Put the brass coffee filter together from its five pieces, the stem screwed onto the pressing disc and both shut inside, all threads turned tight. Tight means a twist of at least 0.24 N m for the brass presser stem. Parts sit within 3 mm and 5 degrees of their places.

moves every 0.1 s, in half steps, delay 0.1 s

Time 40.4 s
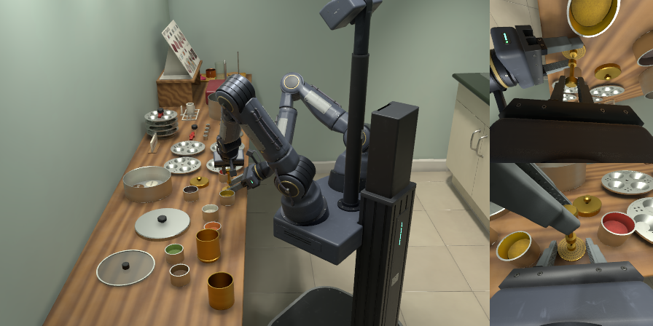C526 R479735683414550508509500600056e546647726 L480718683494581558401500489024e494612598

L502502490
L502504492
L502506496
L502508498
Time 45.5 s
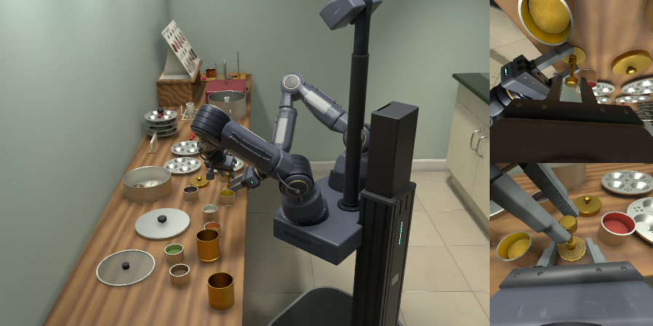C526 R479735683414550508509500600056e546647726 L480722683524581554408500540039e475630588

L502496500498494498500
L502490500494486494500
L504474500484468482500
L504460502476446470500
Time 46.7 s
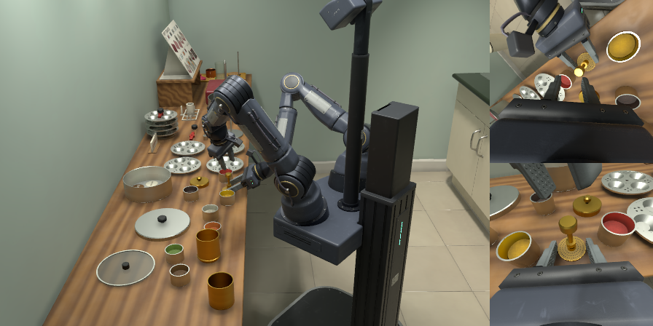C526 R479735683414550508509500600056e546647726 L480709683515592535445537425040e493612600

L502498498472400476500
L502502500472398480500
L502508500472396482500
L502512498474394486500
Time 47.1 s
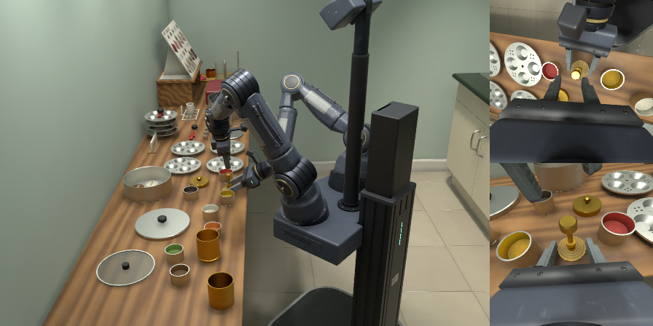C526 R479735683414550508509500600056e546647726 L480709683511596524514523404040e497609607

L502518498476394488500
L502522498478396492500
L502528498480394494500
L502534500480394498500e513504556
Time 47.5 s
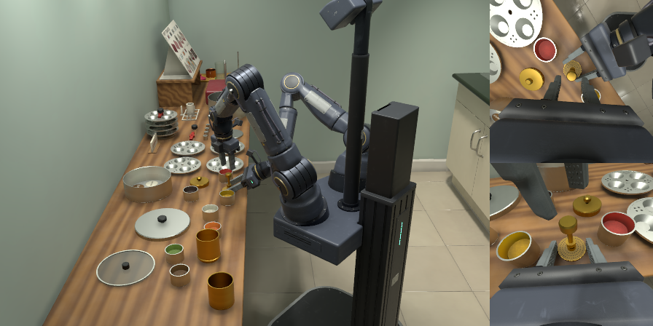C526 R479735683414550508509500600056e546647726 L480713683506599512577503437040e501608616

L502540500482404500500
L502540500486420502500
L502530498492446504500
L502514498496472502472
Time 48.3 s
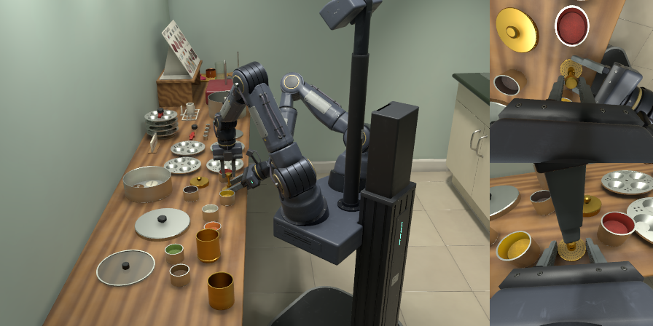C526 R479735683414550508509500600056e546647726 L480723682500600500599500511024e505610631

hold
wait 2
L502500500500546500500
L502500500500594500500
L502500500500620500500
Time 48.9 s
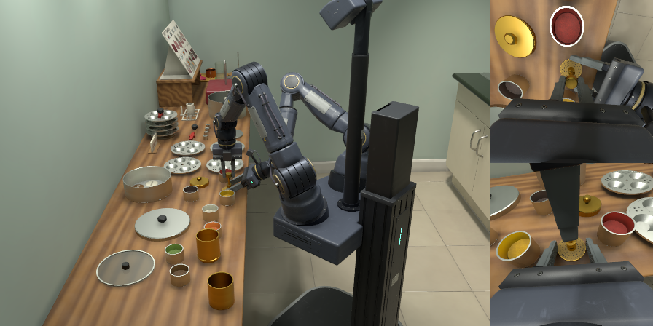C526 R479735683414550508510500600056e546647726 L480723683500600500600500491024e504610630

L502500500502622500500
L502500500502620500500
L502500500500622500500e466514478
L502500500500624500500
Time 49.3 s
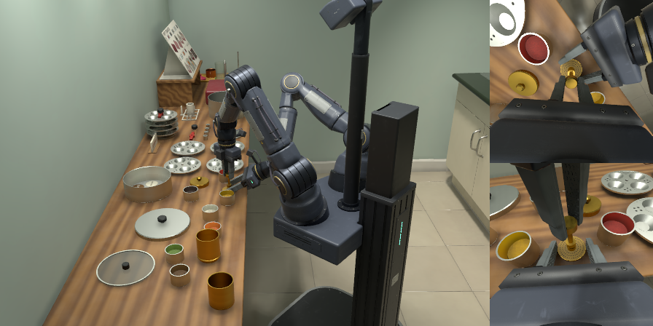C526 R479735683414550508510500600056e546647726 L480723683500600500558500419024e498612626

L502500500500620498500
L502500500500620498500
L502500500500620500500
L502500498502622500500
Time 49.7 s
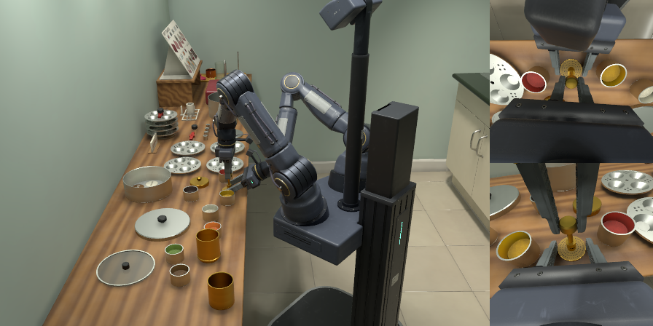C526 R479735683414551508509500600056e546647726 L480723683500600499478499402024e492615623

L502500498500622498500
L502500498500622498500
L502500500500622500500e468520484
L504500498500620500500
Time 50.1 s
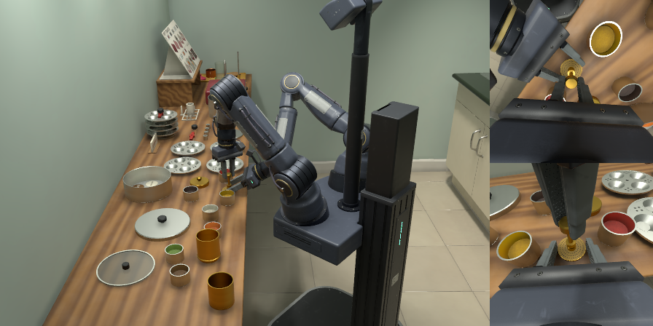C526 R479735683414550508509500600056e546647726 L480723683500600500412500452024e487618620

L502500498500622500500
L502500498500622500500
L502500498500620500500
L502500498498620500500
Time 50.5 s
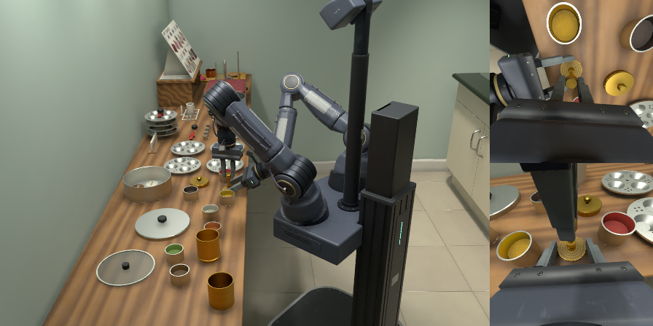C526 R479735683414550508509500600056e546647726 L480723683500600500406500535024e482621617

L502500498498620500500e470528488
L502500498500620500500
L502500498500624500500
L502500500498622500500
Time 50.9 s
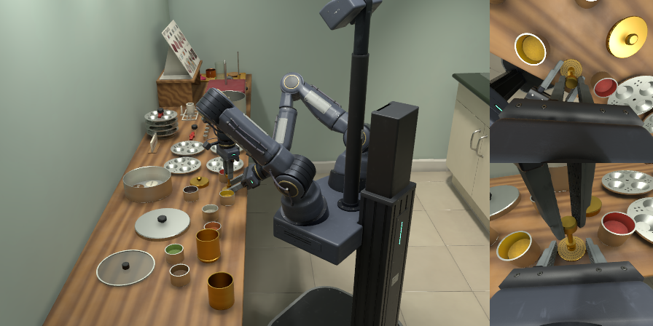C526 R479735683414550508509500600056e546647726 L480723683500600501464499593024e477626614

L502500500498622500500
L502500500500622500500e472532490
L502500498500620500500
L502500498500622500500
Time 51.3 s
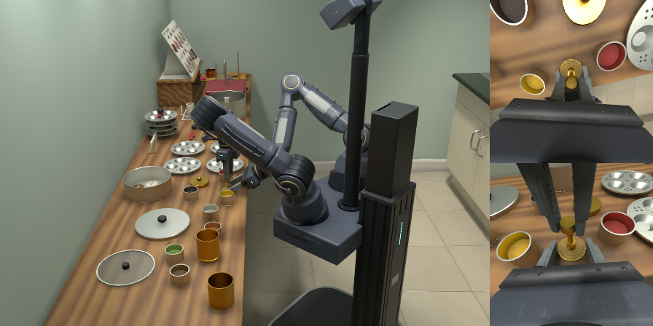C526 R479735683414550508510500600056e546647726 L480723683500600500547500588024e472631612

L502500500500622500500
L502500500500622500500e476536494
L502500500500612500500
L502500500500574500500
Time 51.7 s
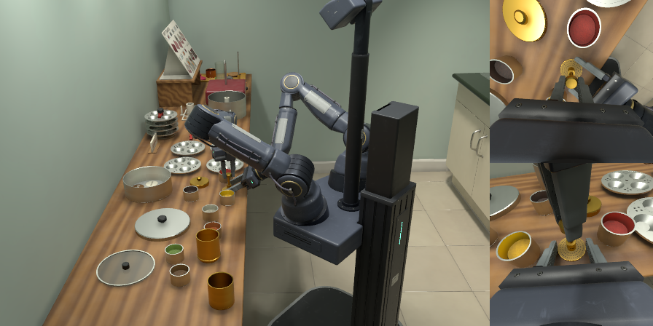C526 R479735683414550508510500600056e546647726 L480723682500600500597500523024e467637610

L502500500500530500500
hold
hold
L502500500500500502510
hold
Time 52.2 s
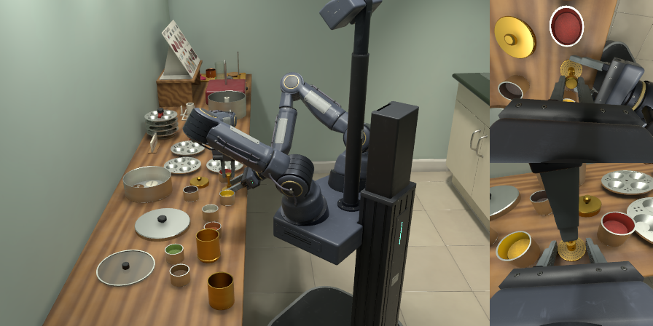C526 R479735683414550508510500600056e546647726 L480723682501600500600499501024e466640609

hold
hold
L502498500
hold
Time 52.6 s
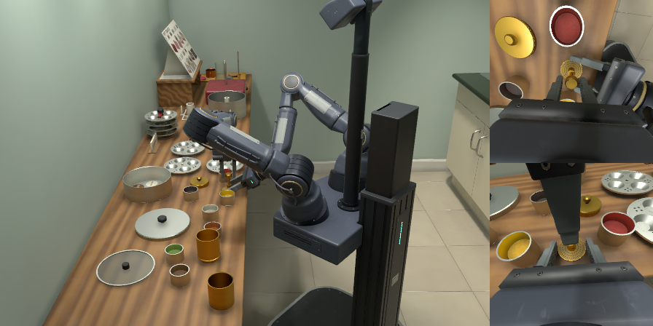C526 R479735683414550508509500600056e546647726 L480723683500600500600500501034e466640610

L502498500500492500500
L502498500500452500500
L502498500500406500500
L502498500500380500500e518474508
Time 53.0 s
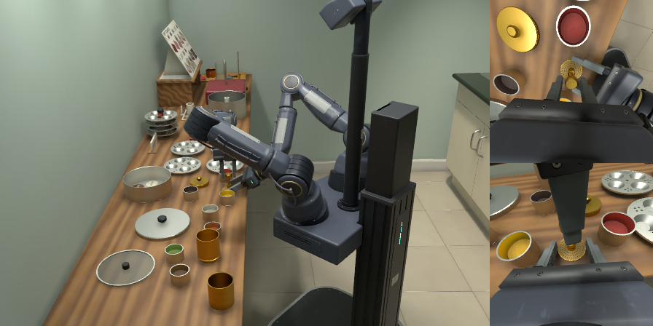C526 R479735683414550508509500600056e546647726 L480723683500600500598500522034e466639610

L502498500500376500500
L502500500500376500500
L502498500500376500500
L502498498500376500500e522474510
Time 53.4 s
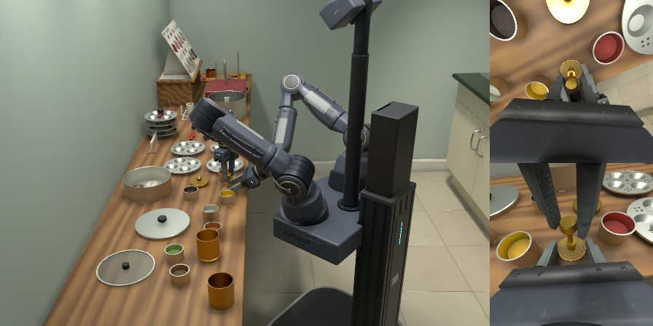C526 R479735683414550508509500600056e546647726 L480723683500600500546500589034e471633611

L502498498500376502500
L502498500500376500500
L504498500500376500500
L502498500500376500500e520480512
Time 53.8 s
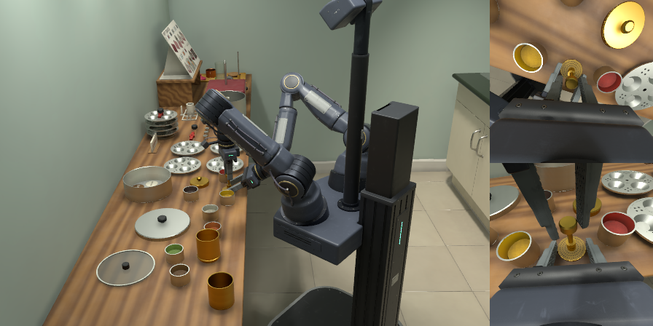C526 R479735683414550508509500600056e546647726 L480723683500600500461500592034e476627614

L502498500500376500500
L502498500500374500500
L502498500500374500500
L502500498500376500500
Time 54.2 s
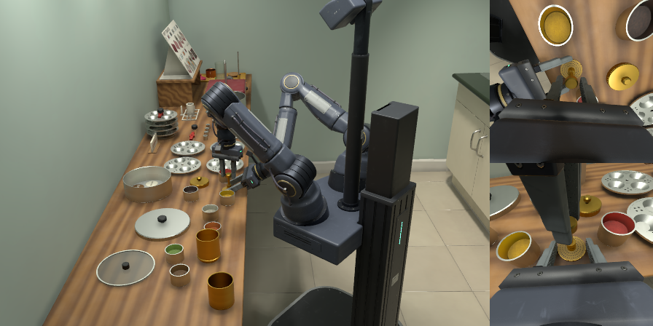C526 R479735683414550508509500600056e546647726 L480723683500600500404500529034e481622616

L502498500500376500500
L502498498500374500500e520486514
L502498500500378500500
L502500498500374500500
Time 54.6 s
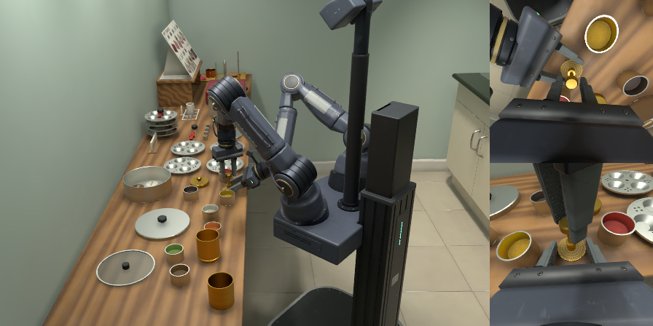C526 R479735683414550508509500600056e546647726 L480723683500600500416500446034e486618619

L502498500500374500500
L502498500500374500500
L502498500500376500500
L502498500500376500500
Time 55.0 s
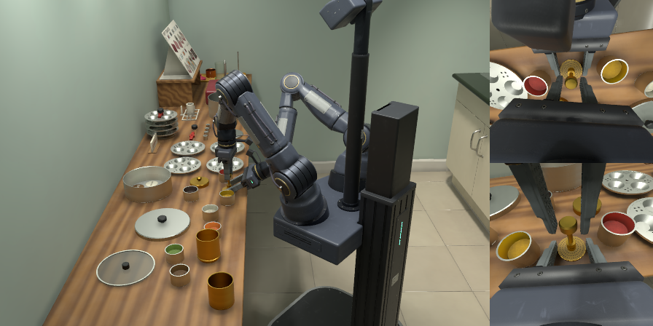C526 R479735683414550508509500600056e546647726 L480723683500600500488500401034e492615622

L502498498500374500500e522492516
L502498498500378500500
L502500500500376500500
L502500500500378500500
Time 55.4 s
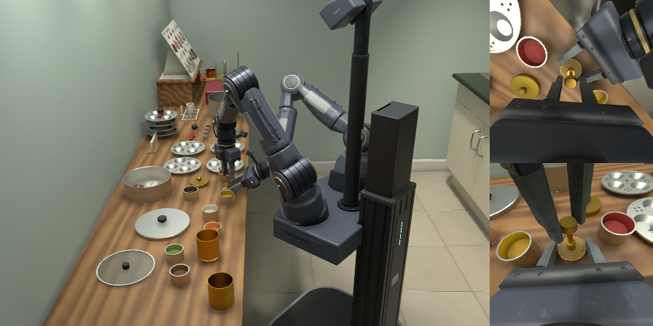C526 R479735683414550508509500600056e546647726 L480723682500600500569500427034e497613625

L502500500500378500500
L502498498500406500500
L502498500500434502478
L502498500500468502500
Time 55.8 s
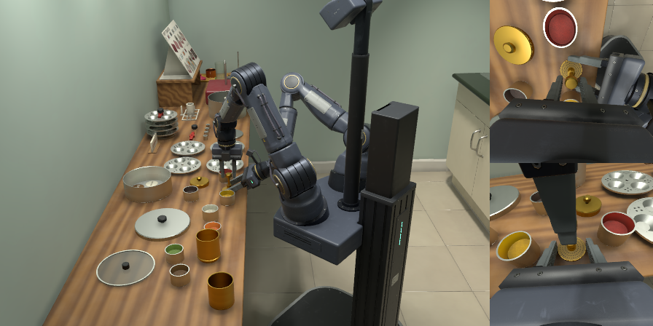C526 R479735683414550508509500600056e546647726 L480723683501600500600499494034e503611630

L502498500500488500500
hold
hold
L502500498
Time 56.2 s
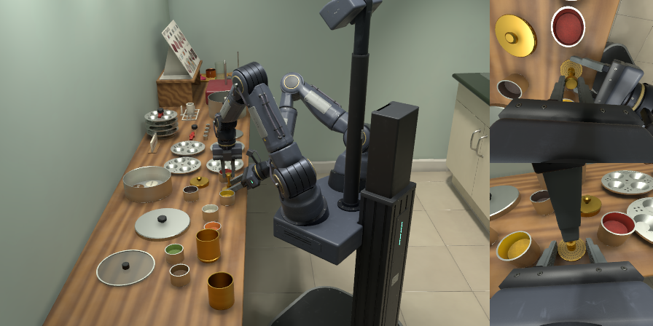C526 R479735683414550508509500600056e546647726 L480723683500600500600500504024e504610630

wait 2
L502500498500548500500
L502500498500594500500
L502500498500620500500e464512478
L502500498500620500500
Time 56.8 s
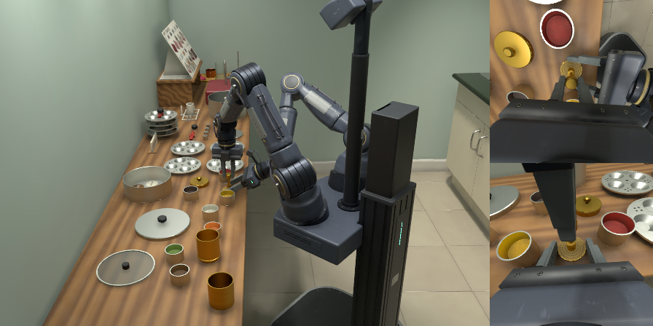C526 R479735683414550508509500600056e546647726 L480723683500600500596500472024e502611629

L502500498500620500500
L502500500500620500500
L502500500500620500500
L502500500500620500500
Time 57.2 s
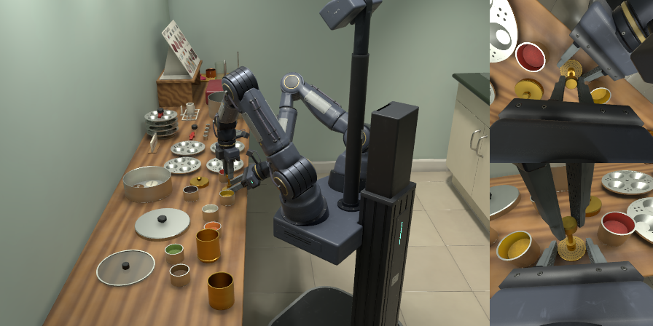C526 R479735683414550508509500600056e546647726 L480723683500600500543500410024e496613625

L502500500500622500500
L502500500500620500500e468516482
L502500498500620500500
L502500498500622500500
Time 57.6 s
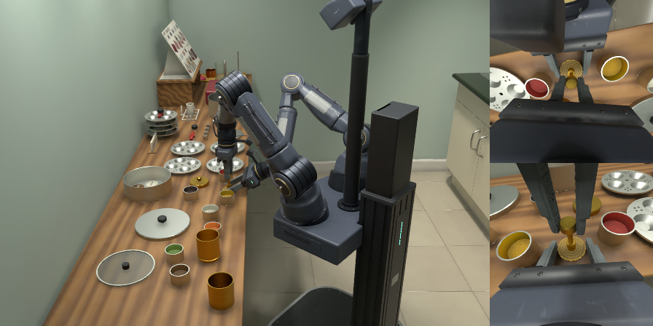C526 R479735683414550508510500600056e546647726 L480723683500600499462499408024e490616622

L502500498500618500500
L502500500500620500500
L502500500500622498500
L502500500500622498500
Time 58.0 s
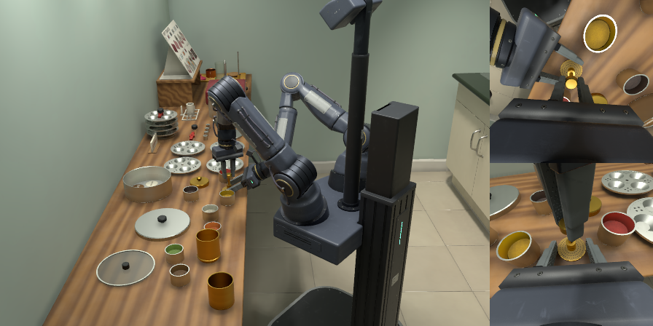C526 R479735683414550508509500600056e546647726 L480723682500600500405499467024e485619619

L502500500500622500500e470524484
L502500500500622500500
L502500500500622500500
L502500498500620500500
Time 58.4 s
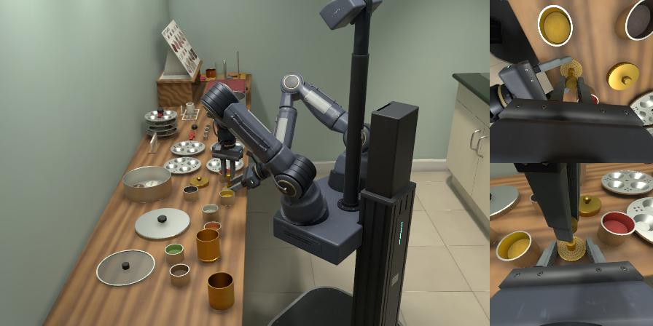C526 R479735683414550508509500600056e546647726 L480723683500600500413500550024e480623616

L502500498500620500500
L502500498500620500500e472530488
L502500500498618500500
L502500500498620500500
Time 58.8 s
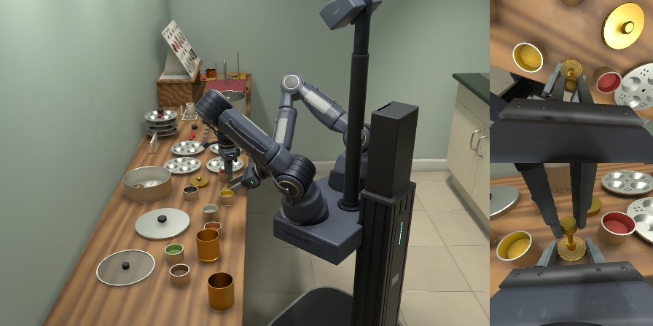C526 R479735683414550508509500600056e546647726 L480723683500600500480500598024e475628613

L502500500500622500500
L502500498500620500500
L502500498500618500500e474534492
L502500500500620500500
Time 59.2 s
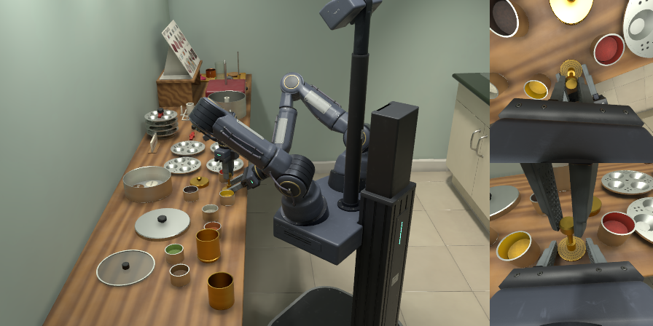C526 R479735683414550508509500600056e546647726 L480723683500600500560500580024e471633611

L502500500500622500500
L502500500500612500500
L502500498500574500500
L502500498500530500500
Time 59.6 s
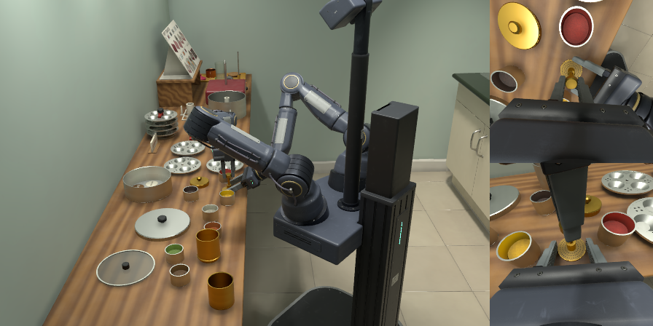C526 R479735683414550508509500600056e546647726 L480723683500600500600500509024e466639610

hold
hold
L502500500498500500510
hold
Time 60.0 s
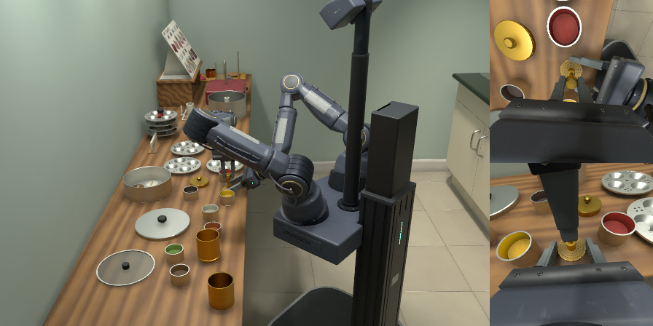C526 R479735683414550508509500600056e546647726 L480723683500600500600500496024e466640609

hold
hold
hold
hold
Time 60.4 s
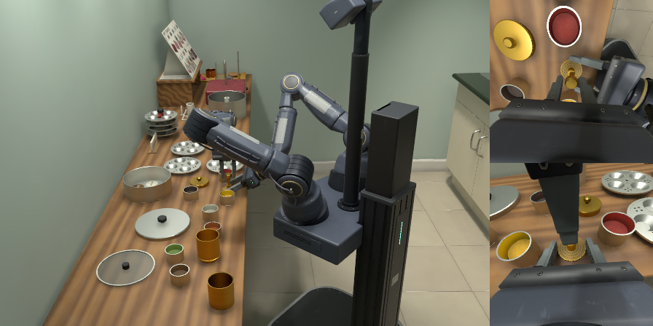C526 R479735683414550508509500600056e546647726 L480723682501600500600499496034e466640610

L502498500500492502500
L502498500500452502500e506492502
L502498500500406500500
L502498500500382500500
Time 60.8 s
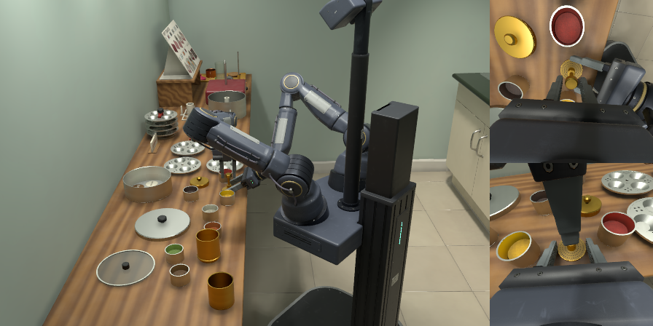C526 R479735683414550508509500600056e546647726 L480723683500600500600500509034e466639610

L504496500502376500500e520470508
L504498500500376502500
L502498498500376500500
L502498500500374500500
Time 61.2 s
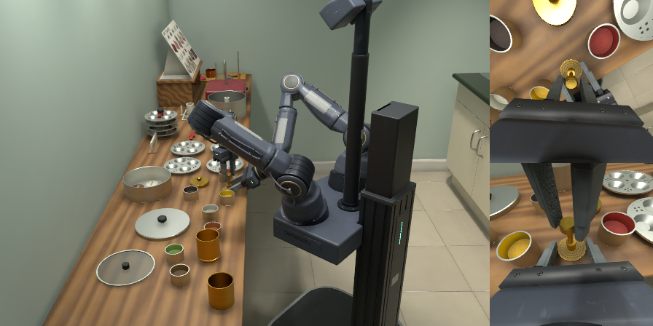C526 R479735683414550508509500600056e546647726 L480723682500600500560500580034e470633611

L502498500500378500500e520476510
L502500500500378500500
L500498500500376500500
L502498498500374500500
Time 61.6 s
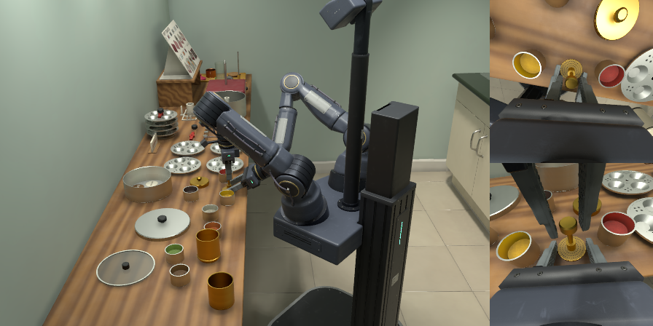C526 R479735683414550508509500600056e546647726 L480723683500600500478500597034e475628613

L502498500500378500500
L502498500500378500500e520484514
L502498500500376500500
L502498498500376500500
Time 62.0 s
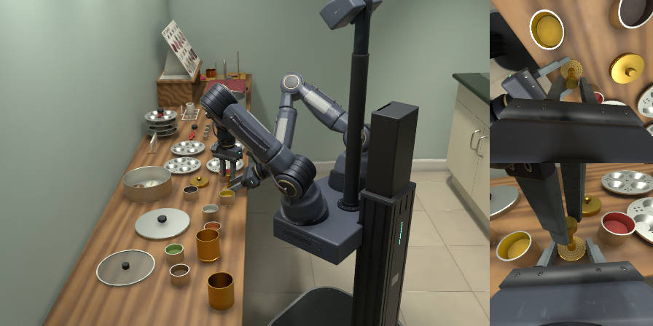C526 R479735683414550508509500600056e546647726 L480723683500600500411500545034e480623616

L504498498498378500500
L502498500498376500500
L502498500500376500500
L502500500500378500500e520488514
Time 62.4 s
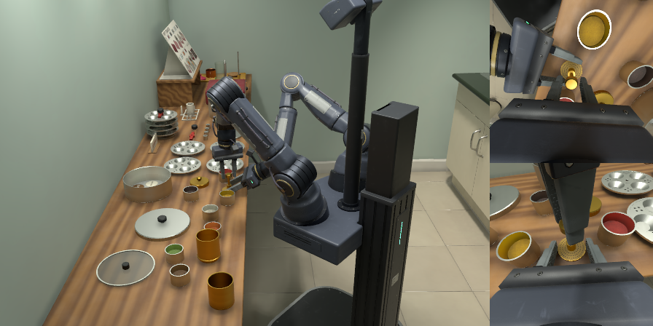C526 R479735683414550508509500600056e546647726 L480723682500600500408500460034e486619619

L502500498500376500500
L502498500500376500500
L502498500500374502500
L502498500500376502500
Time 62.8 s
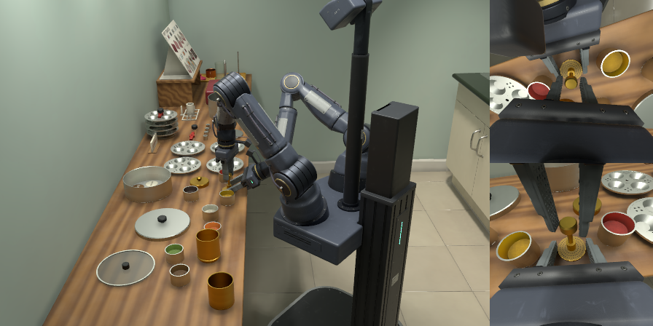C526 R479735683414550508509500600056e546647726 L480723683500600500471500404034e491616622

L502498500500376500500
L502498498500376500500e522490516
L502500498500378500500
L502500498500376500500
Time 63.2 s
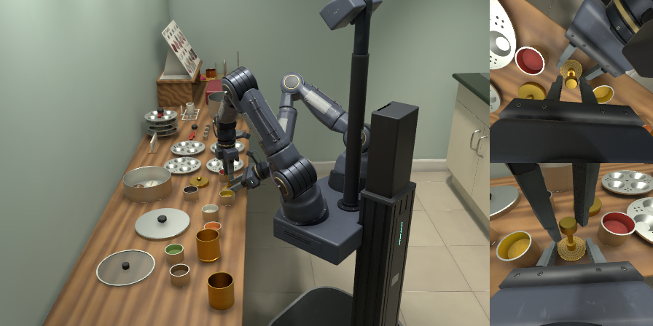C526 R479735683414550508509500600056e546647726 L480723683500600500554500416034e496613626

L502498500500380500500
L502498500500404500500
L502498500500436502478
L502498500500468502500
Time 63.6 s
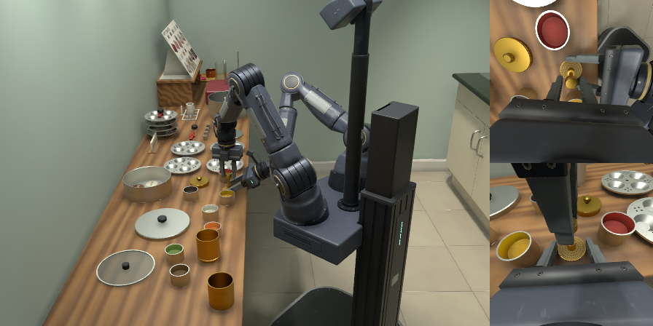C526 R479735683414550508509500600056e546647726 L480723683501600500598499480034e502611629

L502498500500490500500
hold
L502500498500500500500
L502500498
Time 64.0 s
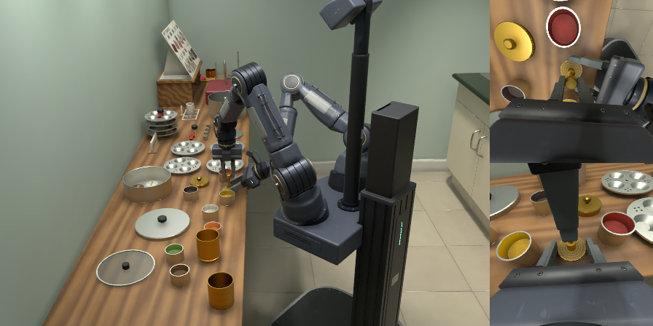C526 R479735683414550508509500600056e546647726 L480723683500600500600500495024e503611630

hold
hold
L502500498500546500500
L502500498500592500500e470510482
L502500498500616500500
